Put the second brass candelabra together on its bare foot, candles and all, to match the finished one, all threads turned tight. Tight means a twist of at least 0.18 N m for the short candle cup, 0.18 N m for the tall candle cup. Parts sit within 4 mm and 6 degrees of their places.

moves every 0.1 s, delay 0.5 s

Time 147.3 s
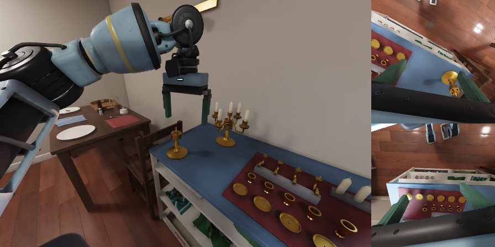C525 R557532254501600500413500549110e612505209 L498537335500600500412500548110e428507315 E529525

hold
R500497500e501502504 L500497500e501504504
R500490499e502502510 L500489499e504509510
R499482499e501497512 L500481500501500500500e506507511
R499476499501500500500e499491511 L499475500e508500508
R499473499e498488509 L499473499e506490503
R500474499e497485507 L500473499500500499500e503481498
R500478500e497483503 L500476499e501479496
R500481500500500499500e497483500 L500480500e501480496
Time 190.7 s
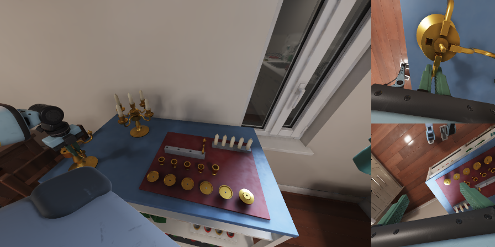C536 R563531263501600501413500550110e617513223 L373615345500600501537499593009e359543271 E530536

hold
hold
hold
hold
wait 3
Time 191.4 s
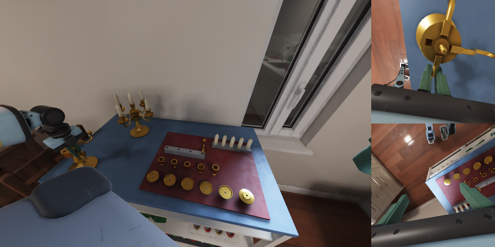C536 R563531263501600501413500550110e617513223 L373617345500600501537499593009e359543271 E530536

L500500500500500500513
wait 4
L500493500
L500483499
L500474499
L500468500500500500506
L505469501499499500500
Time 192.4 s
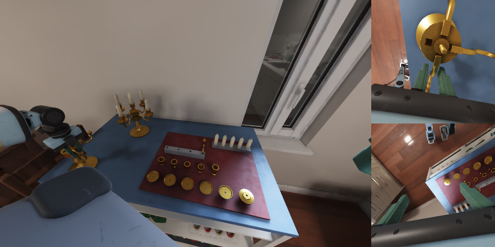C536 R563531263501600501413500550110e616513223 L373617345500600501537499593022e359543271 E530536

L513474502499498500500
L525483505500494500500
L535492507500487500500
L543499508499484500500e506508523
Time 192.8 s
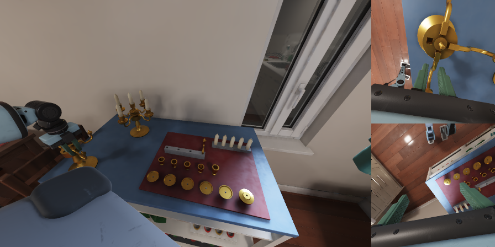C536 R563531263501600501413500550110e617513223 L373610345500600501537499593022e359542270 E530536

L548503509499485500500
L549505509500485500500
L548507509499484500500
L548508509499483500500
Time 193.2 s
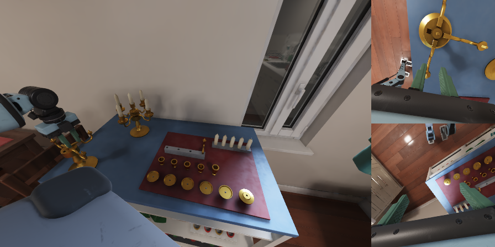C536 R563531263501600501413500550110e617513223 L378599346500600501533499594028e359541271 E530536

L548509509500483500500
L549509509500483500500
L550510509500483500500
L549511509500483500500
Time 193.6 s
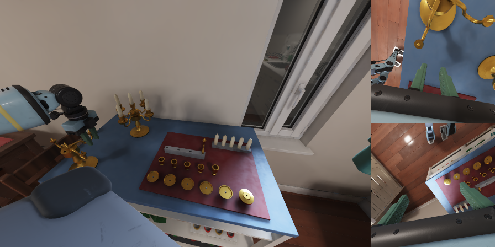C536 R563531263501600501413500550110e617513223 L399599350500600500510500599028e363544282 E530536

L549510509500483500500
L550510510500484500500
L550510509499484500500
L550510509499483500500e535509529
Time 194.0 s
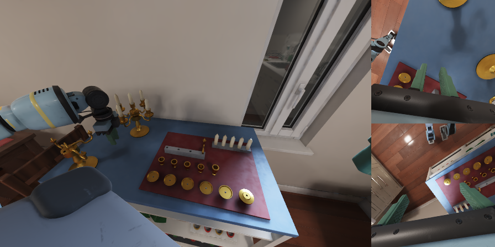C536 R563531263501600501413500550110e617513223 L420603354500600499484501599028e370548296 E530536

L550510510500483501500
L550510510500484501500
L549511509500484500500
L549511509500483500500
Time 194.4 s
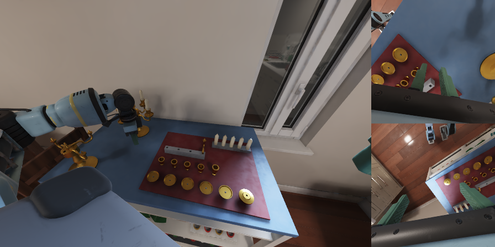C536 R563531263501600501413500550110e617513223 L442608358500600499460501592028e382553311 E530536

L550510509500483500500
L550510509501484501500
L550510509501484501500e548504511
L550510509500484500500
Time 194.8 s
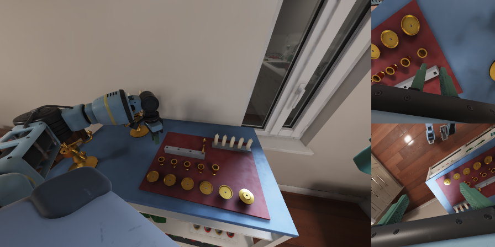C536 R563531263501600501413500550110e616513223 L464612363500600497438502579028e399557323 E530536

L550510510500484500500
L549512509500484501500
L549511509500483501500
L543512508500485500500
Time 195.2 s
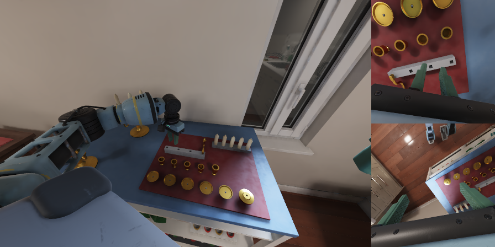C536 R563531263501600501413500550110e616513223 L486617367499600497420502561028e419562331 E530536

L535515506501488500500
L523518505501492500500
L512519503
L505515502
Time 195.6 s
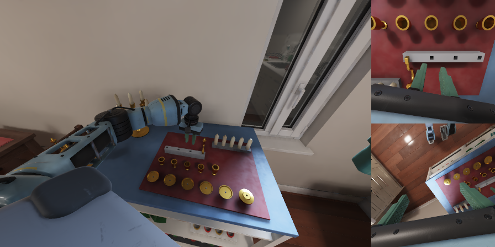C536 R563531263501600501413500550110e617513223 L508622371499600496408501539028e443564333 E530536

hold
hold
hold
hold
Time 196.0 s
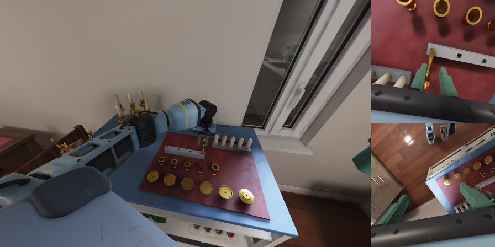C536 R563531263501600501413500550110e616513223 L523628374499600495402500521028e463566330 E530536

hold
L501500501
hold
hold
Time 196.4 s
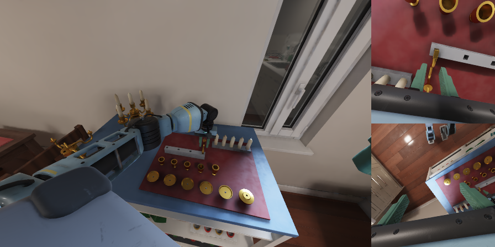C536 R563531263501600501413500550110e617513223 L525632374499600496402500521028e465568328 E530536

hold
L500508500500499500500
L500515500
L500518500
L499516500
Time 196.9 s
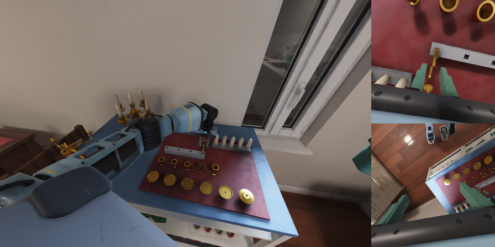C536 R563531263501600501413500550110e617513223 L525632374499600496402500521028e466568328 E530536

L500514499
L500512499
L500507499
L500503500
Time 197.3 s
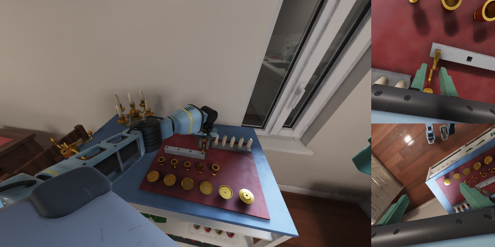C536 R563531263501600501413500550110e617513223 L525636374499600496402500520028e467569328 E530536

hold
L500500500500499500472
hold
hold
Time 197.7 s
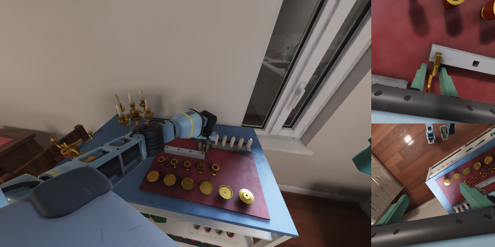C536 R563531263501600501413500550110e617513223 L525642374499600496402500520028e468572326 E530536

hold
hold
hold
L500488501
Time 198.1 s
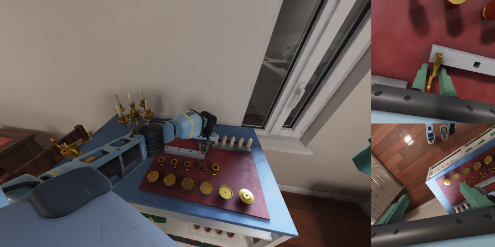C536 R563531263501600501413500550110e617513223 L525642374499600496402500519018e469573326 E530536

L498477501e491487508
L491475500500498500500
L482480497500494500500
L476484495500488500500
L472486495500484501500
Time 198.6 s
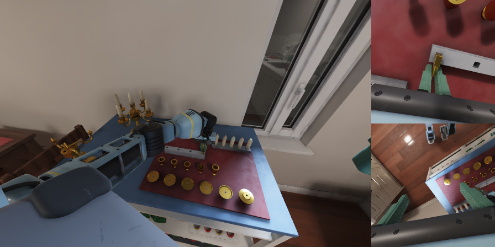C536 R563531263501600501413500550110e617513223 L525642374499600496402500519009e469572326 E530536

L468488493500483501500
L465489492500482501500
L464489492500482501500
L464488492500482501500
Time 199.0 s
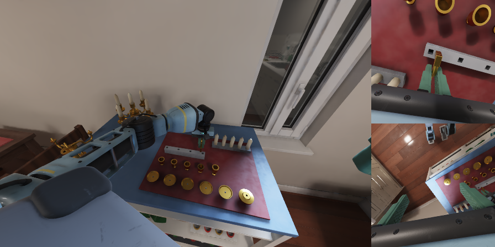C536 R563531263501600501413500550110e616513223 L520632373500600496401500513009e460568330 E530536

L464488493500482500500e461493498
L464488493500482500500e462491497
L464488492500482501500
L464489492500482501500
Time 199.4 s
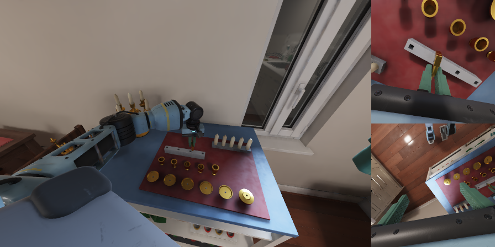C536 R563531263501600501413500550110e617513223 L505627370499600497401499486009e442568332 E530536

L464488493500482501500
L464489492500482501500
L464489492500482501500
L464488493500482500500
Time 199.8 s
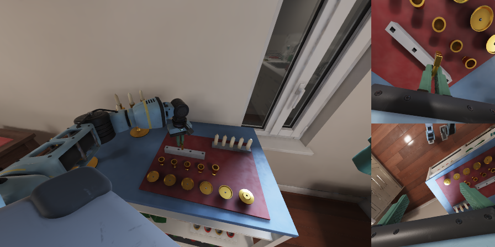C536 R563531263501600501413500550110e617513223 L490622367500600497409499459009e424565331 E530536

L464488493500482500500
L464488492500482501500
L464489492500482501500
L464489492500482501500
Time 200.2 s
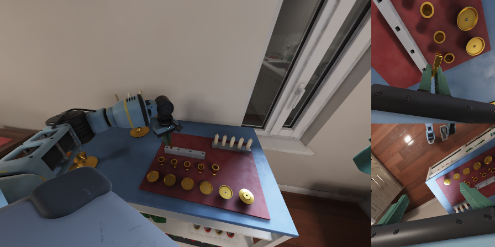C536 R563531263501600501413500550110e617513223 L474617363500600498423498436009e409562327 E530536

L464488492500482500500
L464488493500482500500
L464488493500483501500
L464488492500483501500
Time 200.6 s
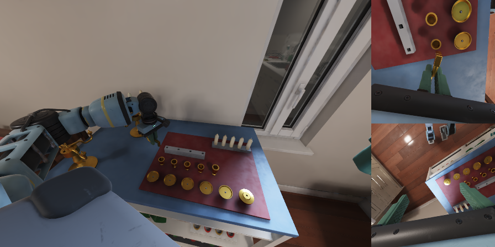C536 R563531263501600501413500550110e617513223 L458611360500600498444498417009e395559320 E530536

L464489492500482501500
L464489493500482501500
L464489492500482500500
L464489492500482500500
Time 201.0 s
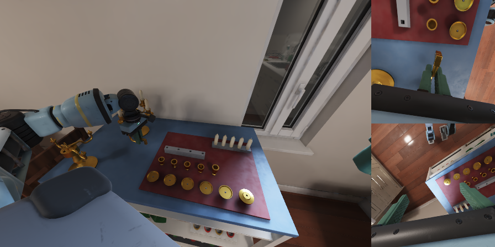C536 R563531263501600501413500550110e617513223 L442606357500600498469498405009e382554311 E530536

L464490493501482501500
L464491493501482501500
L464492492500482500500e487493474
L464493492500482500500
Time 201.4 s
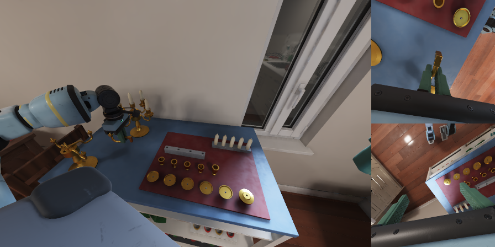C536 R563531263501600501413500550110e617513223 L426601353500600498496498400009e373549301 E530536

L464494493500482501500
L464495492500482501500
L465496493500482500500
L465497493500482500500
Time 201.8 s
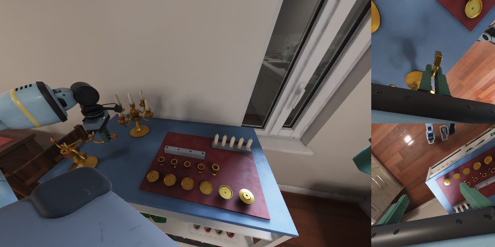C536 R563531263501600501413500550110e617513223 L410597350500600499523499403009e366544289 E530536

L464497493500482501500
L464498492501482501500e496497481
L464499492501482500500e496499482
L465498493500482500500
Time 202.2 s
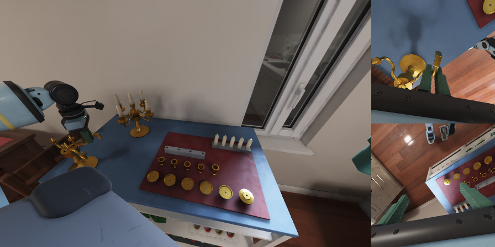C536 R563531263501600501413500550110e617513223 L394595346500600499549500413009e361541278 E530536

L465498493500482500500
L466500493500483501500
L470501494500483501500
L476504495500484500500
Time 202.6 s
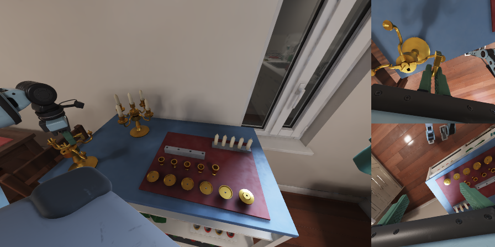C536 R563531263501600501413500550110e616512222 L378594343500600500571500430009e359538269 E530536

L480510496501489500500
L484515497501495500500
L491521498
L497525499e499508502
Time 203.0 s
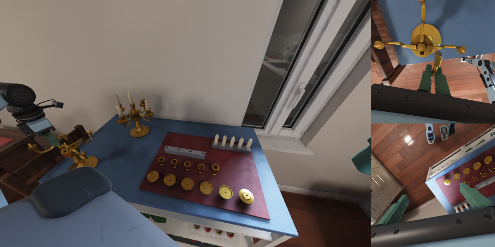C536 R563531263501600501413500550110e617513223 L363594340500600500587500451009e358537263 E530536

L500525500e500506503
L500520500e500503503
L500511499
hold
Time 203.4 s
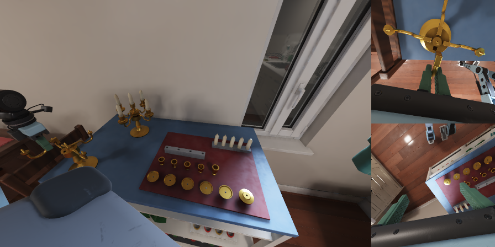C536 R563531263501600501413500550110e617513223 L355599338500600501593500464009e358537261 E530536

L501500500
hold
hold
hold
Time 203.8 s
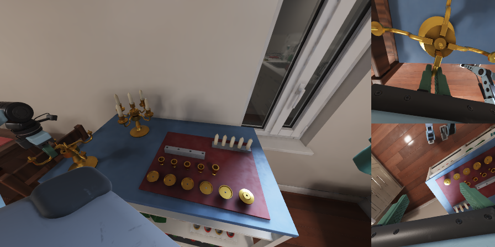C536 R563531263501600501413500550110e617513223 L354609338500600501593500464009e358539262 E530536

L500500500500499500500
L500502499500498501500
L500503499
L499504499500499501500
L499504499
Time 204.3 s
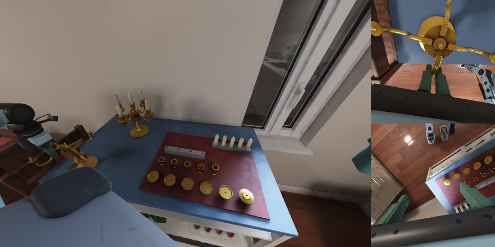C536 R563531263501600501413500550110e617513223 L355610338500600501593500464009e358539262 E530536

L500505500
L500505500
L500504500
L500504500
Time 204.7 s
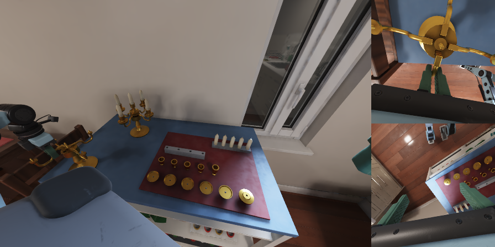C536 R563531263501600501413500550110e617513223 L355611338499600501594501465009e358539262 E530536

L500505500
L500505500
L500504500
L500504500
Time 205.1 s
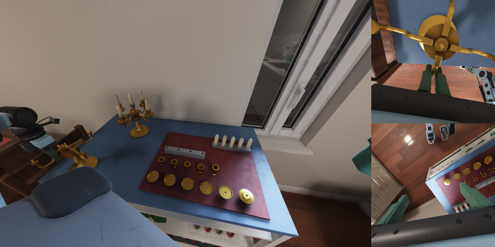C536 R563531263501600501413500550110e617513223 L355613338499600501594502466009e358539262 E530536

L500505500
L500504500
hold
hold
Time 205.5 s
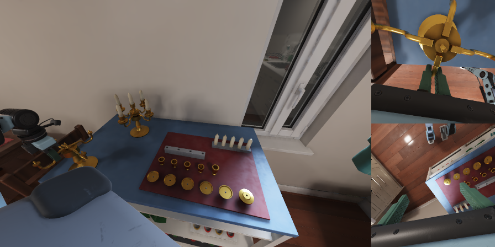C536 R563531263501600501413500550110e617513223 L355615338499600501594502466009e358539263 E530536

L500500500500500500513
hold
hold
hold
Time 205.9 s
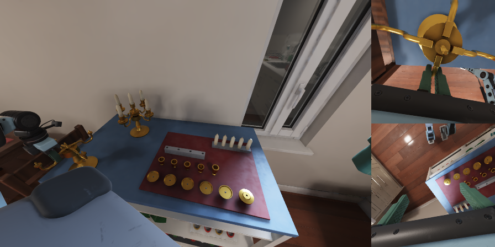C536 R563531263501600501413500550110e617513223 L355617338499600501594502466009e358540263 E530536

L500494500
L500482500
L500472499
L500467499e500497493
L505469499500502500540e500498494
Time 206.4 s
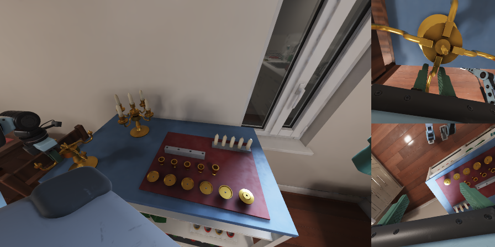C536 R563531263501600501413500550110e617513223 L355617338499600501594502466022e358540263 E530536

L514474499500504500540e500497495
L525482497500508500540e500496497
L534492495499513500532e500498498
L541497494499517500500
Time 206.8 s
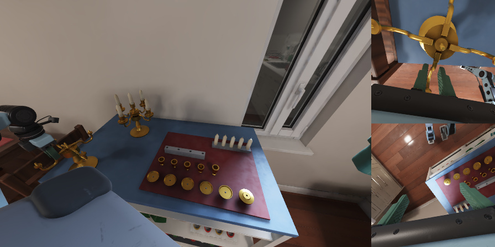C536 R563531263501600501413500550110e617513223 L355610338499600501594502466022e358538262 E530536

L547500494500519500500
L549503494500519500500
L550504494499519500500e500505511
L550504494499519499500e501507515
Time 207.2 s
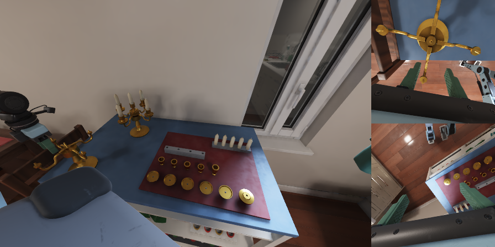C536 R563531263501600501413500550110e616513223 L361598337499600502591502460059e358536259 E530536

L549505494500518499500e502505517
L549507493500518500500e503504520
L549507493500519500500e505506525
L549509493499519499500e507508529
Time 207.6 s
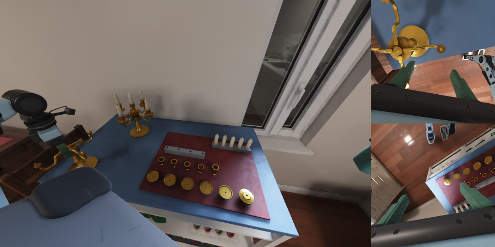C536 R563531263501600501413500550110e616513223 L380598334498600502577502436077e358536260 E530536

L548509494499518499500e509511533
L549510494499518500500
L549510494500519500500
L549511493500519500500
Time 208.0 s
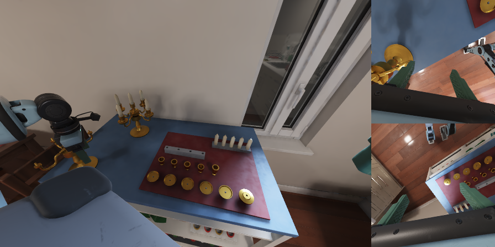C536 R563531263501600501413500550110e617513223 L402600332499600502556502417077e359538268 E530536

L549509494500518499500
L549510494500518499500
L549510494500519500500
L549510494500519500500
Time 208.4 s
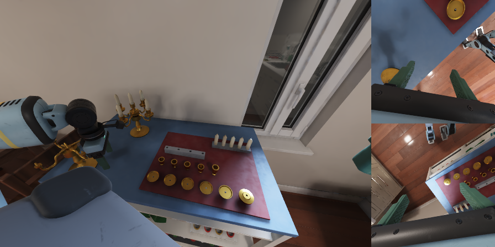C536 R563531263501600501413500550110e617513223 L424605329499600501531501405077e363543283 E530536

L549510494499519500500
L549510494499518500500
L549510494500518500500e546516531
L549510493500519499500e548513527
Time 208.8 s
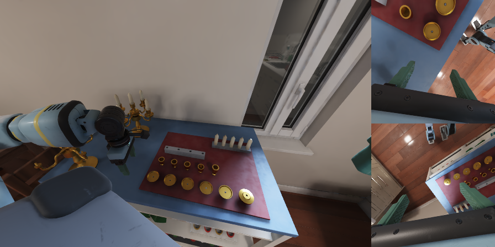C536 R563531263501600501413500550110e617513223 L446609326500600501502501400077e373550301 E530536

L549510493500519499500e549513523
L549510494500518500500
L550510494500518500500
L550510494500519499500
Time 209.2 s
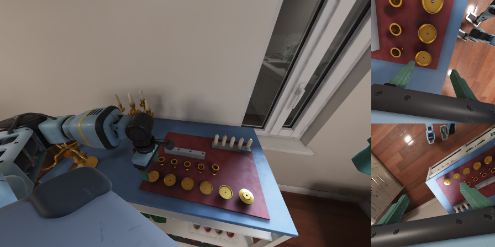C536 R563531263501600501413500550110e617513223 L468614324499600500474500403077e391559318 E530536

L549510493500519499500
L549510494500518499500
L549510494500518500500e550503501
L549510493500519500500e550501498
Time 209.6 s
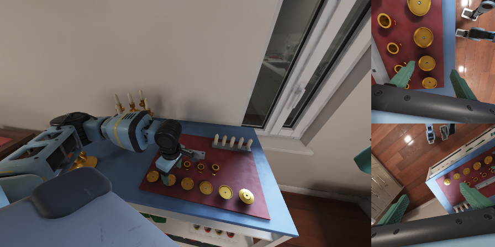C536 R563530263501600501413500550110e616512223 L489618320499600500448500415077e413565328 E530536

L550509493500519499500e548502494
L550510493500519499500e547504491
L549510494500518499500e547502489
L549511494500518500500
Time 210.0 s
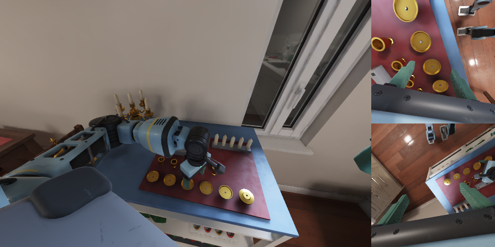C536 R563531263501600501413500550110e616512223 L511622318500600500426500433077e435570332 E530536

L549510494500519499500
L545510494500518499500
L538510495500517499500
L529512497500513499500
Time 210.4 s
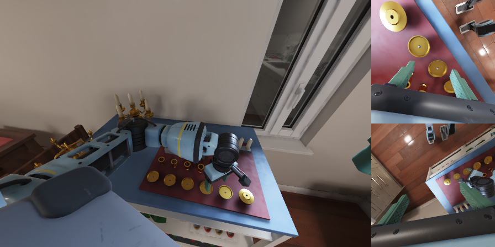C536 R563531263501600501413500550110e617513223 L533627315500600500410500457077e458571330 E530536

L520514498500506499500
L511512499
L504506500
hold
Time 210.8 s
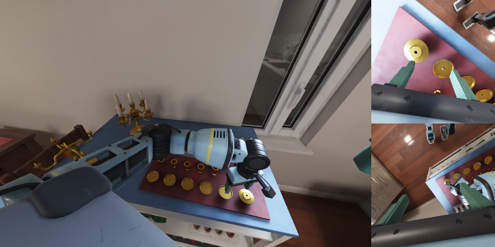C536 R563531263501600501413500550110e616513223 L554631312500600500401499484077e478572322 E530536

hold
L500500500
L501504499
L501511498501500500500
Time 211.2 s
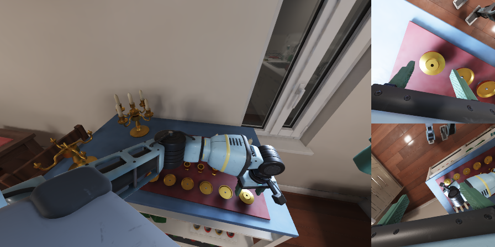C536 R563531263501600501413500550110e616513223 L564637311500600499400500496077e487574315 E530536

L500515498
L500515499e502504497
L501511500
L501505500
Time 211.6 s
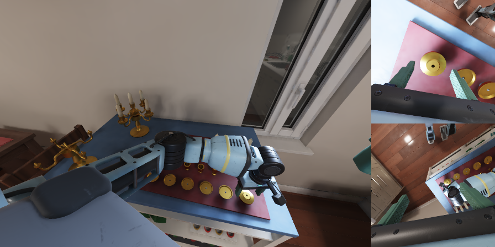C536 R563531263501600501413500550110e616513223 L564637311500600500400500495077e487574316 E530536

hold
hold
L499499500500500500460
L500499500500500500460
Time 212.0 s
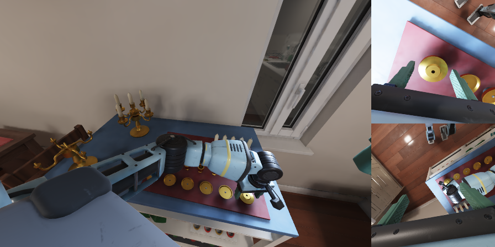C536 R563531263501600501413500550110e616513223 L564643311500600500400500496077e488576314 E530536

L500500500500500500460
L500500500500500500490
L500500500500500500490
L500500500500500500490
